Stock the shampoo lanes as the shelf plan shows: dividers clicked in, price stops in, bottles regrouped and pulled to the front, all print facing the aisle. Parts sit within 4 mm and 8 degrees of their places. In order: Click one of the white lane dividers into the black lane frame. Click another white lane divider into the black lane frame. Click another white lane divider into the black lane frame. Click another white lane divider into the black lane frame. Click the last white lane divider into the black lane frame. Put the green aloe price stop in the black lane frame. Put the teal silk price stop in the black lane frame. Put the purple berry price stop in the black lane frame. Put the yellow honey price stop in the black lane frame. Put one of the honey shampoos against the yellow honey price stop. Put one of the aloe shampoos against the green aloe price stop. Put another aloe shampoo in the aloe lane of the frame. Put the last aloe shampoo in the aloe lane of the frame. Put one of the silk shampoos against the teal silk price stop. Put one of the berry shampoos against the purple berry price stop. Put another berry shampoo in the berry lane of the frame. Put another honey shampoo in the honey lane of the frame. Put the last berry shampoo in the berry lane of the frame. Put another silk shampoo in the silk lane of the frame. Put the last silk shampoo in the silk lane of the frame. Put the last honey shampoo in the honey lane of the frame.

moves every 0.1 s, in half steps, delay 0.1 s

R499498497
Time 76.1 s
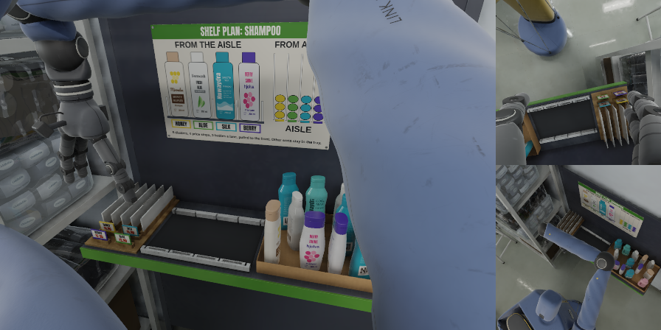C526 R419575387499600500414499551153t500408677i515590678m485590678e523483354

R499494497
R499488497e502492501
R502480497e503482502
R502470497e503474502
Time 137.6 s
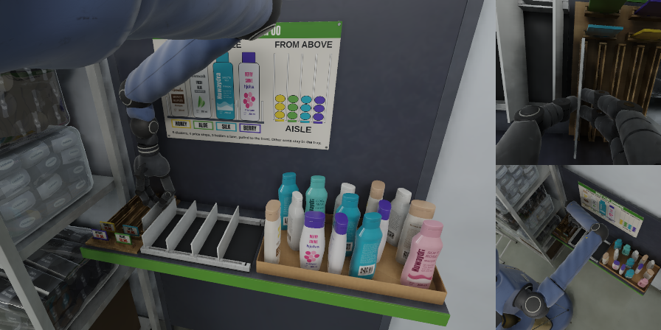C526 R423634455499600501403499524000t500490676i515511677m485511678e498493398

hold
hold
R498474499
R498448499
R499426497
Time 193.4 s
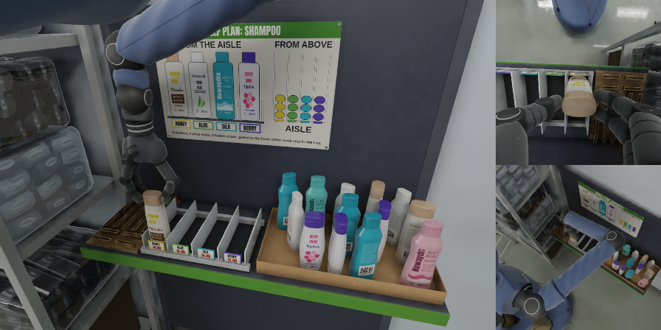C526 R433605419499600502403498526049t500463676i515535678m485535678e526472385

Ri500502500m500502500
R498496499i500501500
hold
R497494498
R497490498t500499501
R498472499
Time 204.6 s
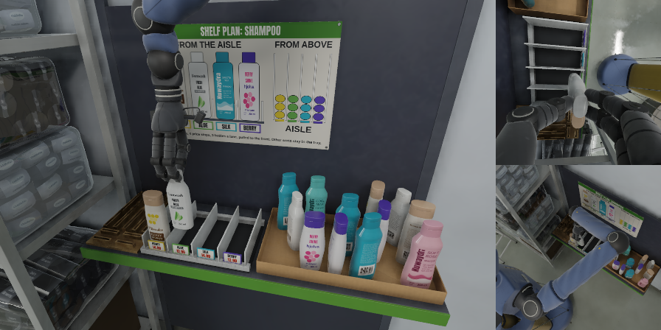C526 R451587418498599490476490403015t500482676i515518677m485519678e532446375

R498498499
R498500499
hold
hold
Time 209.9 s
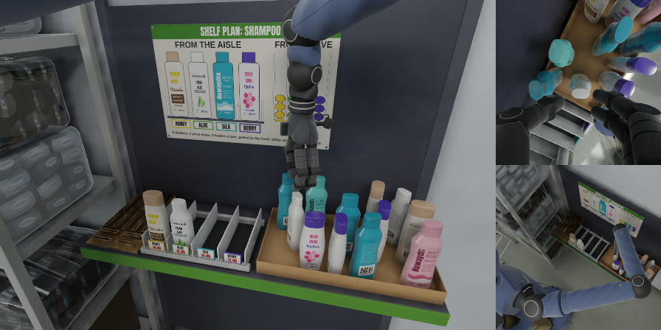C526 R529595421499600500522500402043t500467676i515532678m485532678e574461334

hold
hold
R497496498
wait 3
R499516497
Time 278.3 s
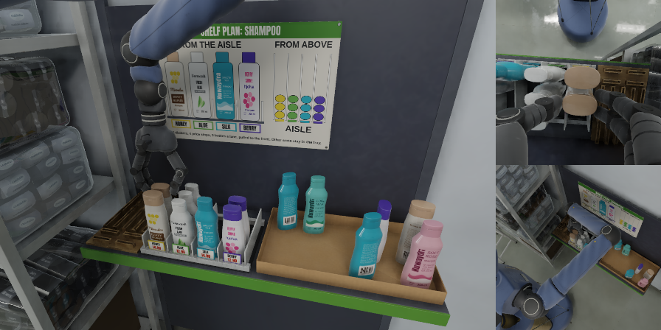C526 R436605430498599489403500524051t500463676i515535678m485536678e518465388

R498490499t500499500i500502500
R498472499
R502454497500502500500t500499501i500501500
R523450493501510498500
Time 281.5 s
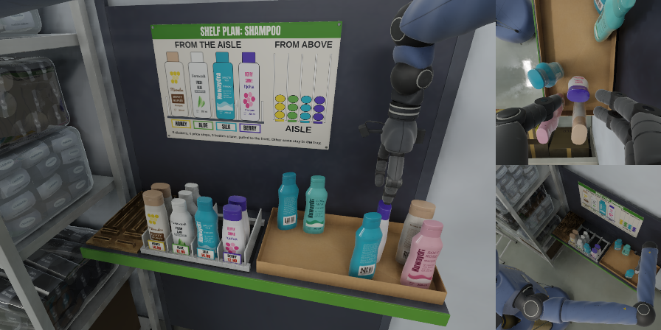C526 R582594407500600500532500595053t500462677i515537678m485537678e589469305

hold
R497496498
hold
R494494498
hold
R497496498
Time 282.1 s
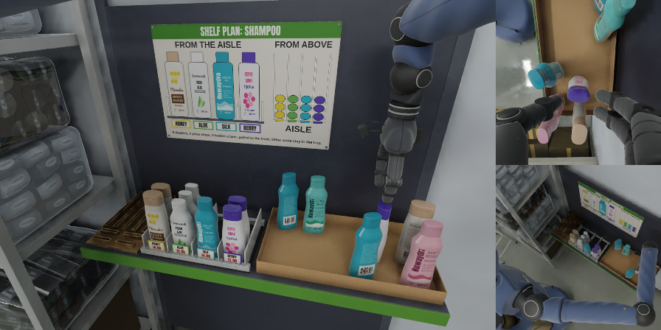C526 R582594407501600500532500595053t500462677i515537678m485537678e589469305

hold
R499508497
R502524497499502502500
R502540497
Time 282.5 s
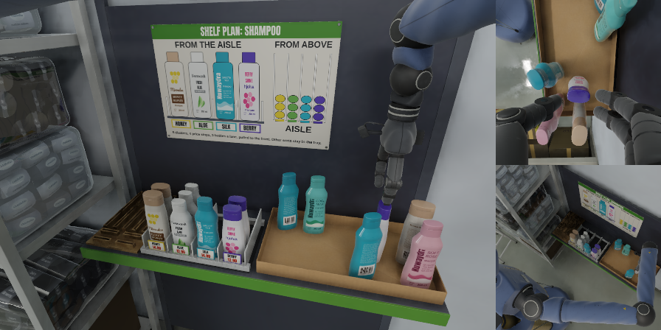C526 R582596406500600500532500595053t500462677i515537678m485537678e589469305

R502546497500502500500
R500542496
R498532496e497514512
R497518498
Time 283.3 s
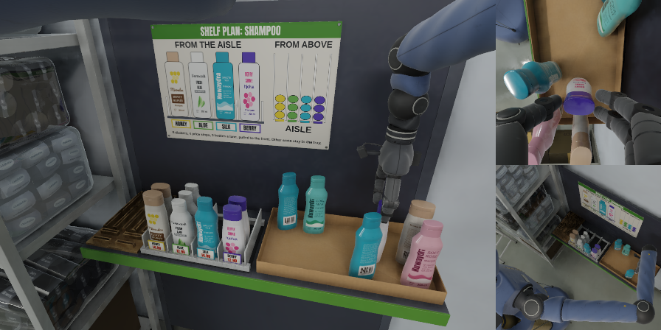C526 R583608406500600500534500594053t500462677i515537678m485537678e588474308

hold
Rt500505500i500496500m500496500
Rt500506500i500495500m500495500
Rm500495500
Rt500506500i500495500m500495500
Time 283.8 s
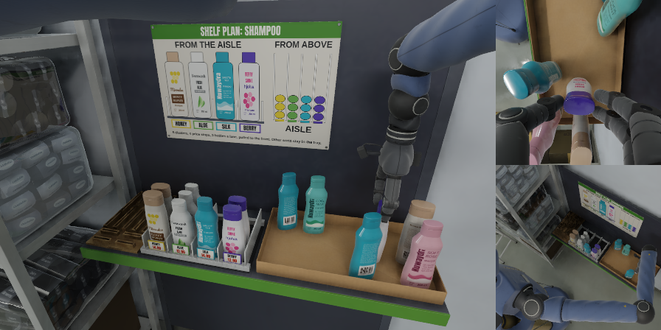C526 R583608406500600500534500594045t500466677i515533678m485533678e588474308

Rt500506500i500495500m500495500
Rt500501500m500495500
Rt500506498m500496499
Rt500518494i500488497m500488497
Rt500529488i500481493m500481493
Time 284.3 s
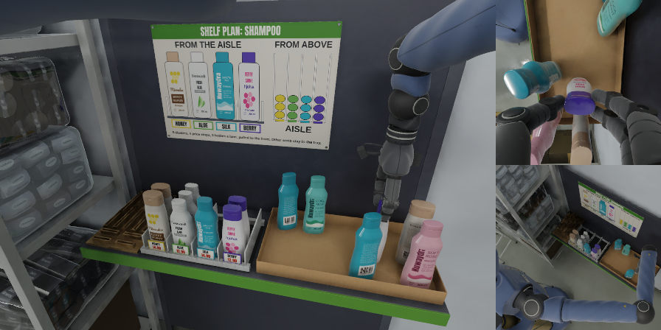C526 R583608406500600500534500594039t500469677i515530678m485529678e588474308

Rt500531487i500478492m500478492
Ri500477492m500476492
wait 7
R497494498
hold
hold
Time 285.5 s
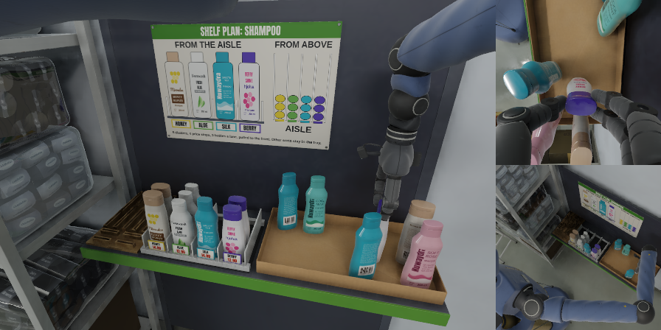C526 R583608406500600500534500594035t500472676i515529678m485529678e588474308

R496468500500498500500
R488442500500496500500
R465418506500484500500
R440408512500470500500e490462515
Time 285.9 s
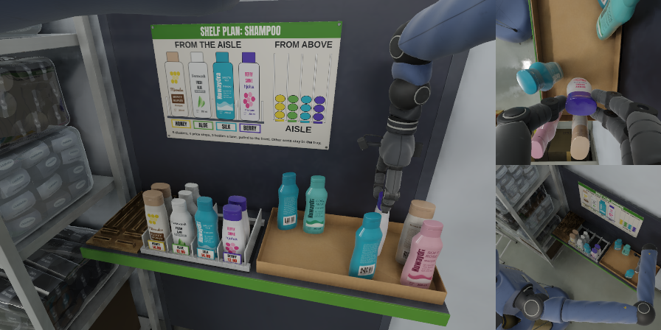C526 R582601406500600500531500595035t500472676i515529678m485529678e589472306

R413420521500456500500e483460534
R394446526498446499500e478468550
R385470529498440499500e473476561
R379484530499438502500e470480566
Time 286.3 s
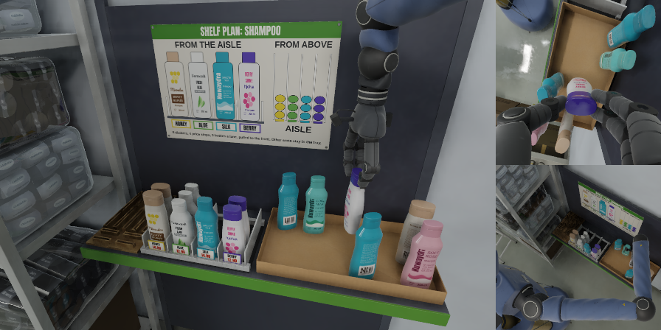C526 R562586411501600500496500600035t500472676i515529678m485529678e586464311

R379492528499438502500e467482567
R381494527500438500500e464482569
R379496528500436500500e462488571
R378494529499436502500e458488575
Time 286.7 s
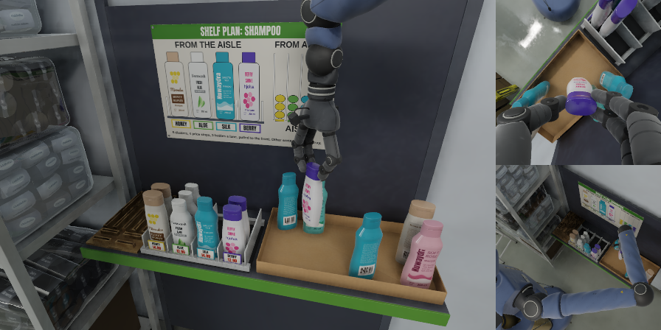C526 R537586418501600500450501587035t500472676i515529678m485529678e579458325

R379496528499438502500e452488576
R379498528501438503500e449488574
R380498529501438503500e444488574
R389496527500442500500e444490571
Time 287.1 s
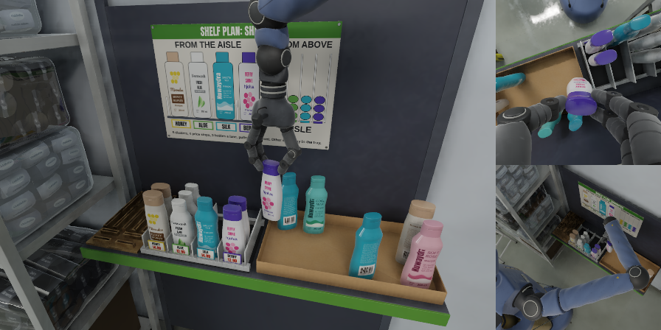C526 R510586425501600500416501554035t500472676i515529678m485529678e568455342

R409498521500454500500e452496557
R434500515502466501500e466498540
R465500506501482503500
R489496498
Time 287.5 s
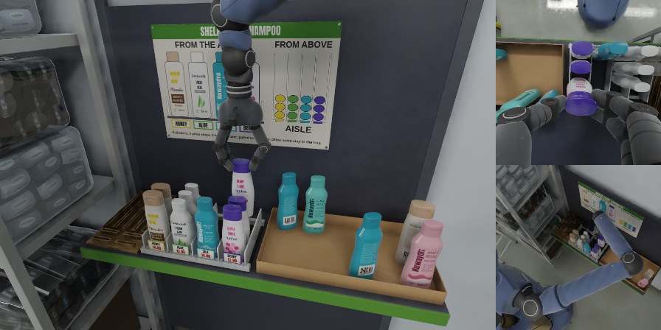C526 R493587429501600500403501524035t500472676i515529678m485529678e557452355

hold
hold
hold
hold
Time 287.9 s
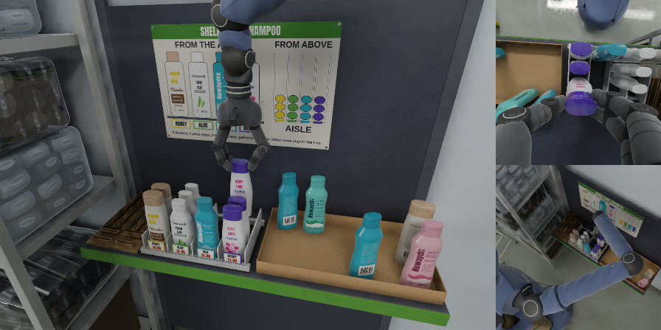C526 R493587429500600500403500524035t500472676i515529678m485529678e556452356

R494496501
hold
R497496498
hold
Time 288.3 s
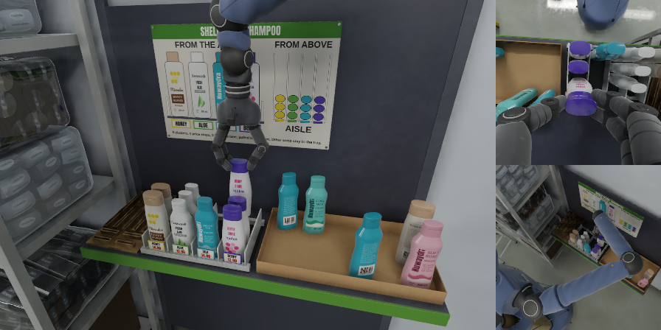C526 R492587430500600500403500524035t500472676i515529678m485529678e556452356

R497496498
hold
R499506497
R504522493502500501500
R506540490503500502500
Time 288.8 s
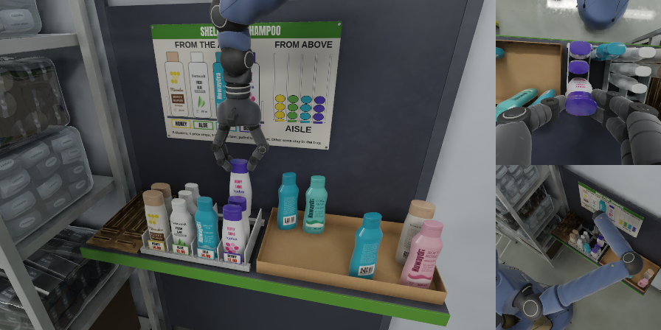C526 R492588429500600500403500524035t500472676i515529678m485529678e556453356

R503552488
R497552489e503536507
R495550490t500528489i500476492m500476492e499532509
R495540490e500528507
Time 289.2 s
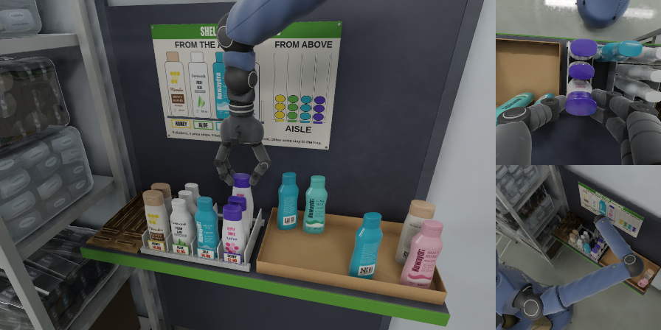C526 R493599428499600501403499524035t500472676i515529678m485529678e558460356

R494530491e502524504
R496520495e500518504
R498516496
R498508499
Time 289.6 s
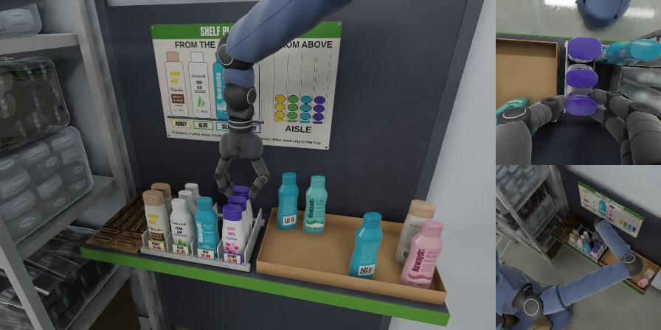C526 R493607426499600501403499524035t500471676i515529678m485529678e558464358

R497502498
hold
hold
R498500499
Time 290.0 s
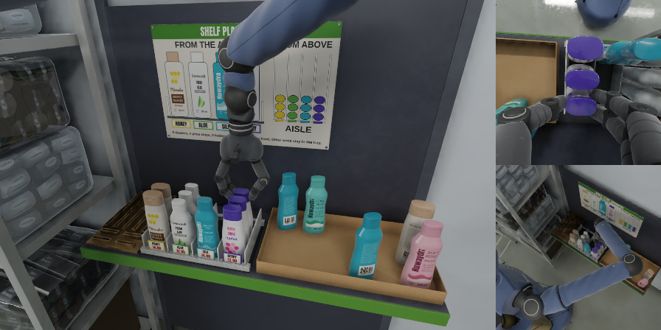C526 R493608426499600501403499524035t500471676i515529678m485529678e558465358

Rt500515496i500488497m500487497
Rt500501500i500499500m500499500
Rt500499500i500501500m500501500
Rt500498500i500503500m500503500
Rt500497500i500504500m500504500
Rt500497500
Ri500503500m500503500
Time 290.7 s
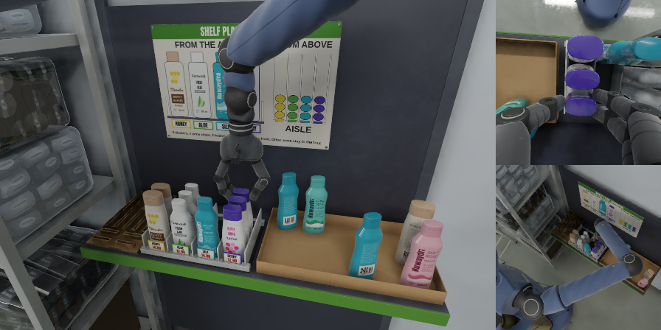C526 R493608426499600501403499524042t500468676i515532678m485532678e558466358

R497496498t500498500i500501500m500501500
Rt500498500
R497494498
hold
R498494499
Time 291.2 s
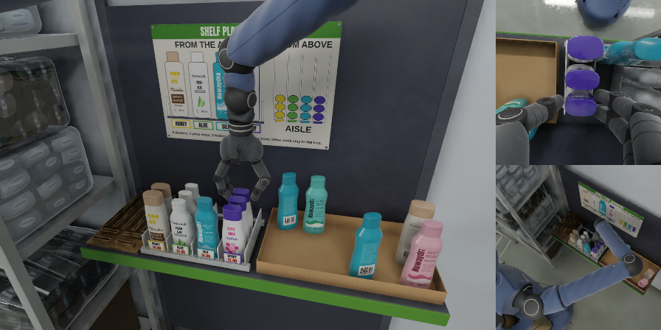C526 R493608426499600501403499524048t500465677i515535678m485534678e558465358

R498484499
R500464500
R516446505503492499500
R538434515503482499500e515460472
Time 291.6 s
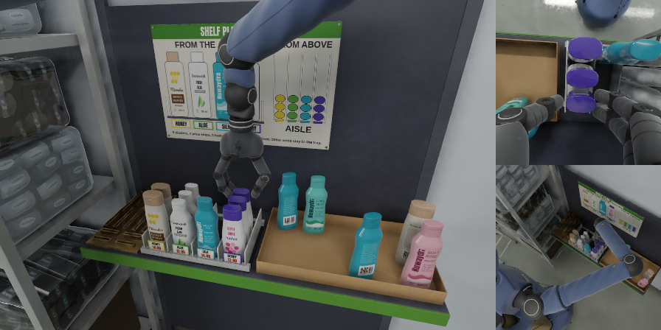C526 R493605426499600501403499524048t500464677i515535678m485534678e558464357

R561442524506472499500e522468464
R582460535508462498500e538504455
R596482539508456498500e539520456
R599494541510456499500e531512463
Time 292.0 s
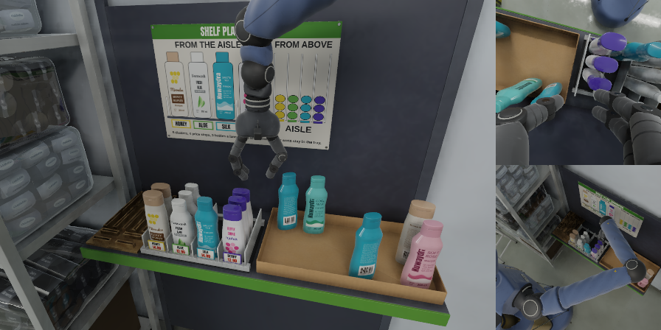C526 R506594432499600506400499504048t500464677i515535678m485534678e564458349

R584500536508462498500
R561500527508470498500e518516478
R535500515506480499500e514520485
Re510518492
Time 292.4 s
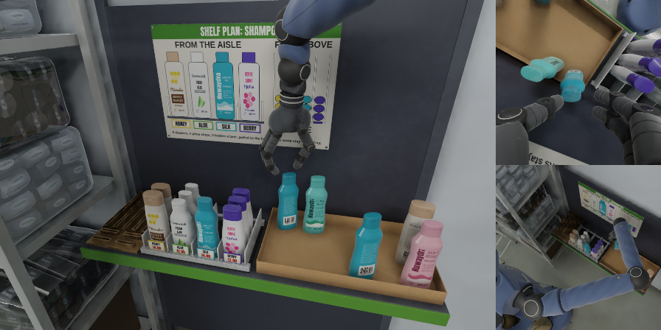C526 R525594440497599511403500474048t500464677i515535678m485534678e569460342

hold
hold
hold
R498496499
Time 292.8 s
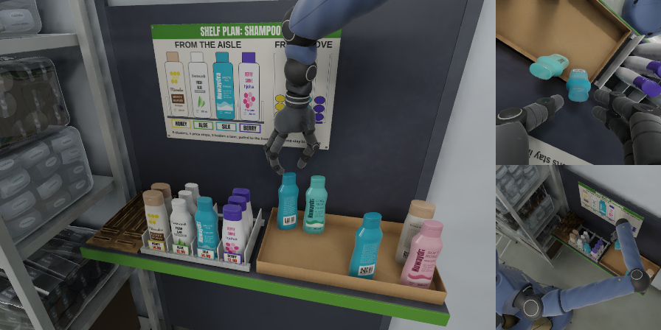C526 R527594441497599512404500471048t500464677i515535678m485534678e571462341

hold
R498496499
R498496499
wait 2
R499520502500502500500
R500544504502504501500
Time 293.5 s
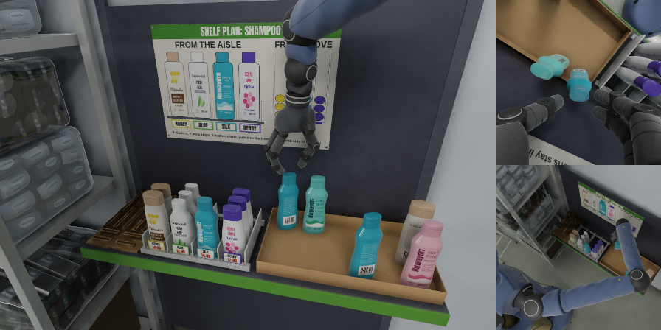C526 R528594441497599512404500471048t500464677i515535678m485534678e571462341

R499548502
R498534499500502500500
R497516498
hold
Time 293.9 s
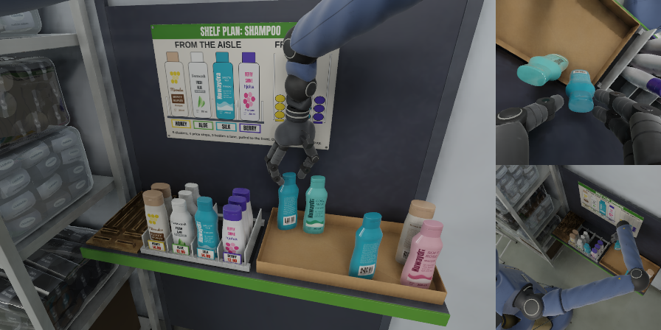C526 R528604442496599511404500473048t500464677i515535678m485534678e570467343

hold
hold
Rt500504500i500496500m500496500
R498498499t500505500i500495500m500495500
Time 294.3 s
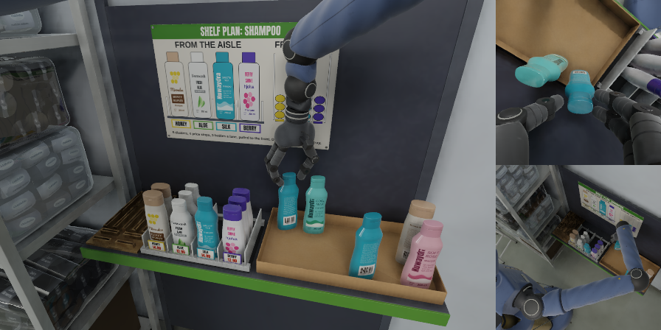C526 R528604441497599512404500474048t500465677i515535678m485534678e570468343

Rt500505500m500495500
Rt500505500i500495500m500495500
Rt500505500i500495500m500495500
Rt500505500m500495500
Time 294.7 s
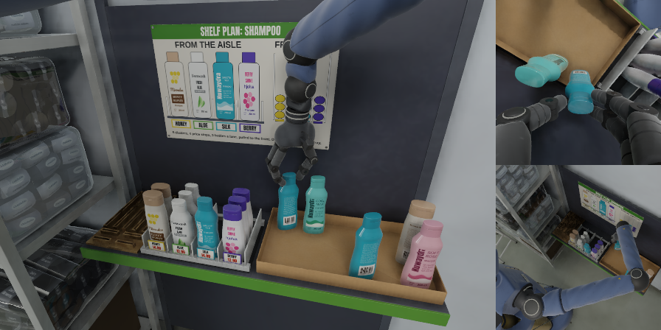C526 R528604442497599512404500474035t500471677i515529678m485528678e570468343

Rt500505500i500495500m500495500
Rt500499500i500501500m500495500
Rt500506498i500496499m500496499
Rt500517494i500488496m500488496
Rt500527489i500480493m500481493
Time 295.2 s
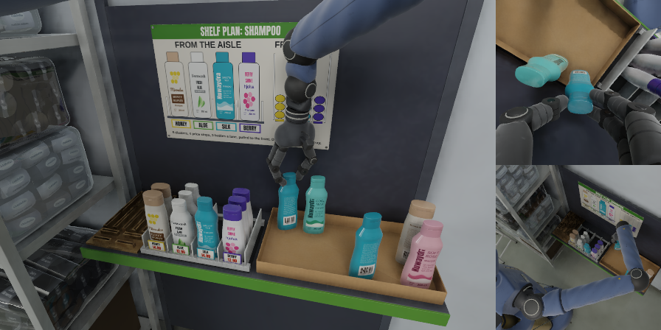C526 R528604442497599512404500474031t500473677i515527678m485524679e570468343

Rt500521492i500485495m500485494
Ri500484495m500483494
Rt500520492i500483495
Rt500521492
Rt500522491i500482494
Rm500482493
Rt500523491
Rt500523490i500481494m500481493
Rt500524490
Rm500480493
R497492498t500525489i500480493
R497472498t500526489i500479493m500479492e498486499
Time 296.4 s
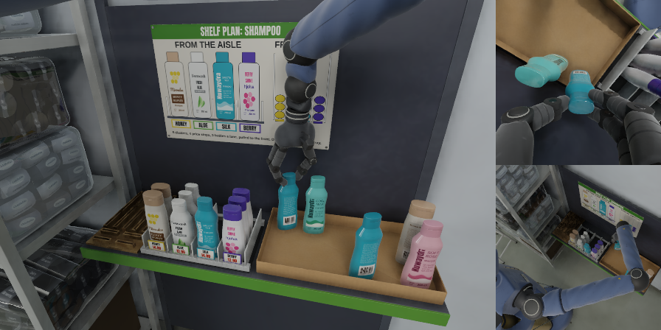C526 R528604442497599512404500474026t500476676i515525678m485523678e570468343

R498444499e500472493
R497412498t500528487i500477492m500478491e502458485
R495388497500498500500e503452481
R490376496500490500500e496442483
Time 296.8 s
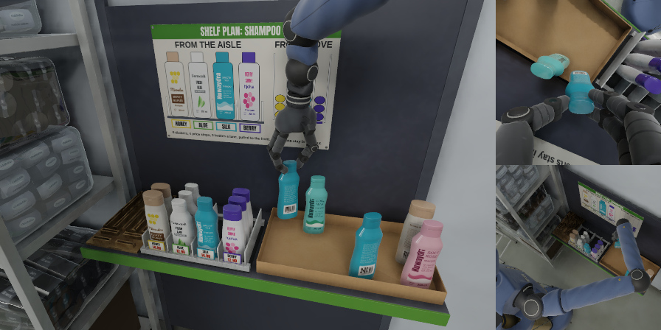C526 R528591441497599512404500473026t500476676i515525678m485523678e571462340

R481378493498478499500
R463386488498454499500
R446402485498432499500
R436426481498418499500e477448507
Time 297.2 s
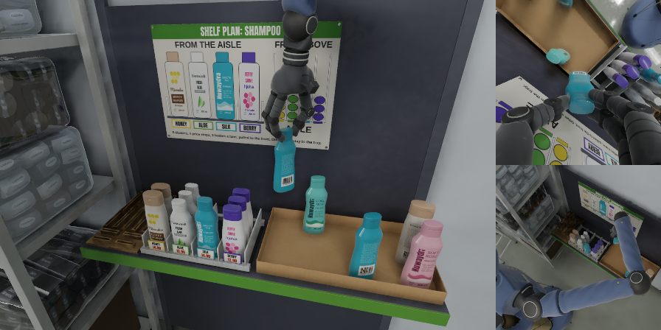C526 R523566440494599511413501450025t500476676i515525678m485523678e570448335

R432446481497410501500e473454516
R428464479497408501500e472464522
R430478480499410502500e469470527
R430488480499408502500e475496532
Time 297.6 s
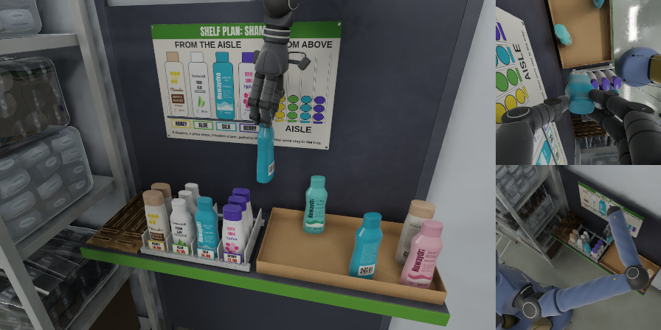C526 R508557435489599505463501407025t500476676i515525678m485523678e565438337

R430490480500408500500e475504536
R431494478500410500500e467490538
R431494478499410502500e456476541
R428494479497410501500e449472543
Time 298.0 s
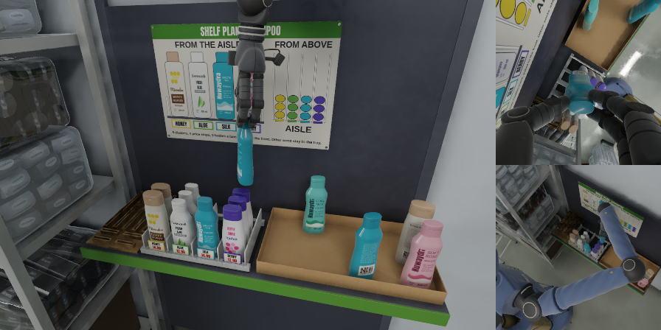C526 R494556431489599497531501405025t500476676i515525678m485523678e559435344

R428496479498412499500e447472542
R430500480500410500500e442470544
R433510479499412502500
R445530482499428502500e464520546
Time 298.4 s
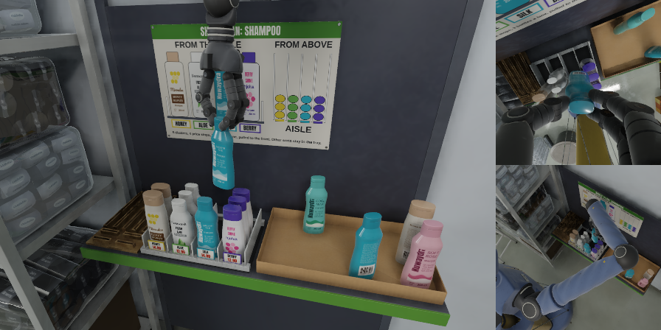C526 R479557427494599490584500446025t500476676i515525678m485523678e547427353

R461552487500448500500e485550543
R479580492500472500500e494560539
R492596495e496562536
R497586498e499556528
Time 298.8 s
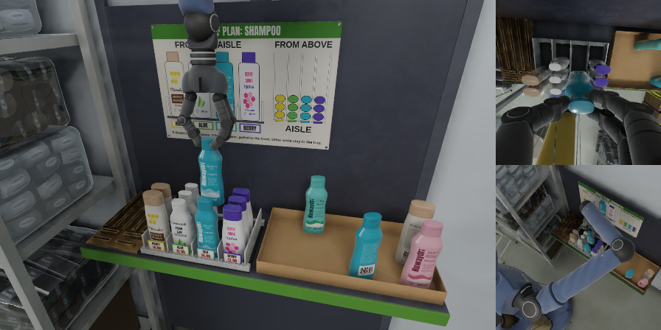C526 R472571425498599488597499477025t500476676i515525678m485523678e541434362

R497558498
R497526498
hold
hold
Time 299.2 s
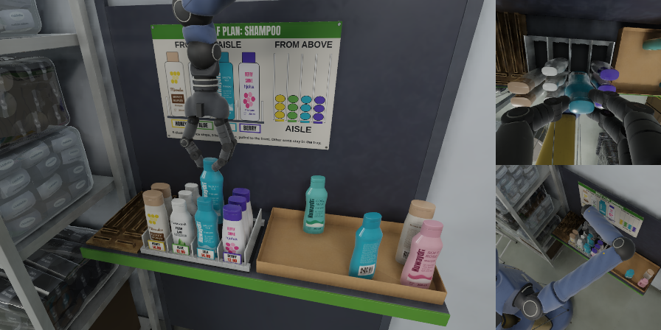C526 R472583425498599488597500476025t500476676i515525678m485523678e540442367

hold
hold
R498498499
hold
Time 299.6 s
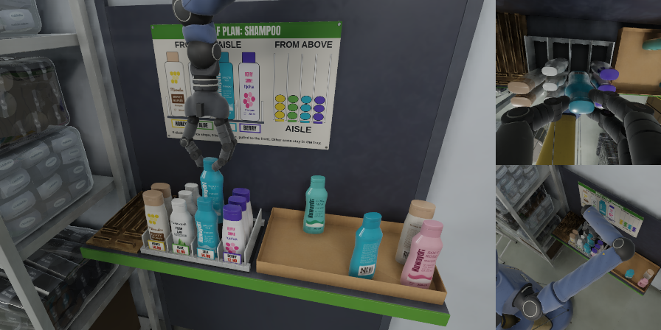C526 R472583425497599488597500476025t500476676i515525678m485523678e541442367

hold
hold
R494512498502502497500
R491530499503502495500
R490546496e498542518
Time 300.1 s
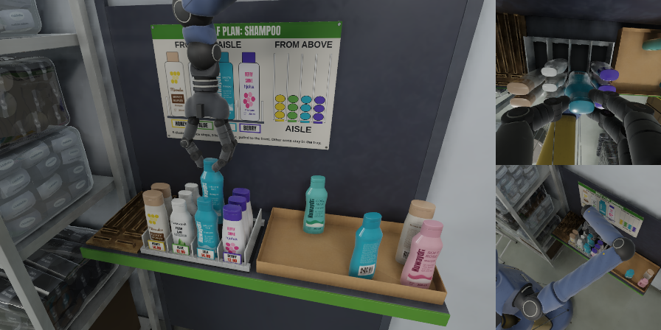C526 R472584425498599489597499476025t500476676i515525678m485523678e540443367

R493552493e513568513
R496552488e515568510
R497546486
R495534490
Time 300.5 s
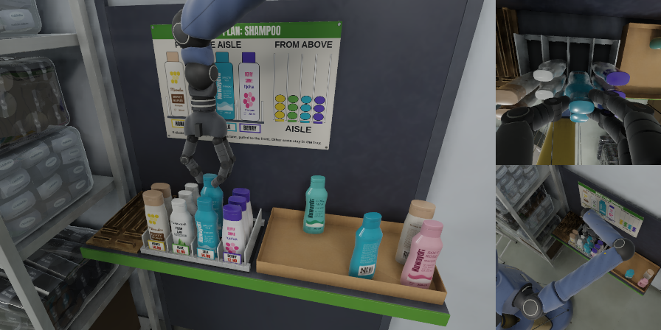C526 R471596424500599489597498475025t500476676i515525678m485523678e541455370

R494524494
R495516497
R497514498
hold
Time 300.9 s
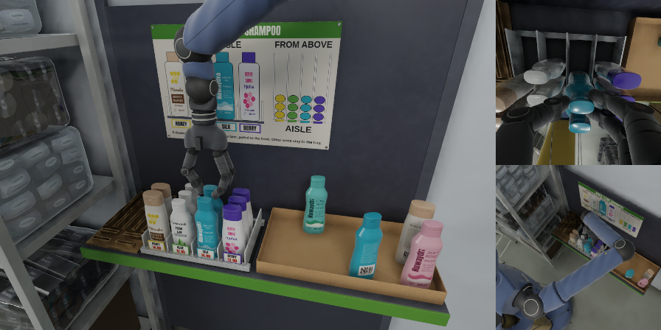C526 R470603422500599490597498475025t500476676i515525678m485523678e541459372

R498498499
Rt500527488i500476491
hold
R497498498t500521492i500482494m500483494
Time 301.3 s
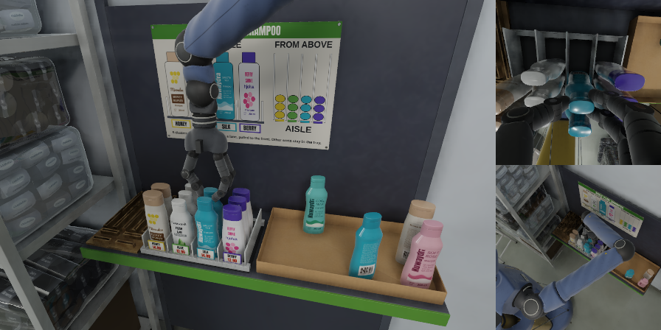C526 R471604422499599490597498475025t500476676i515525678m485523678e541460372

R497496498t500507497i500494498m500494498
Rt500499500i500501500m500501500
Rt500498500i500502500m500502500
Rt500497500i500503500m500503500
Rt500496500i500504500m500504500
Rt500493500i500507500m500508500
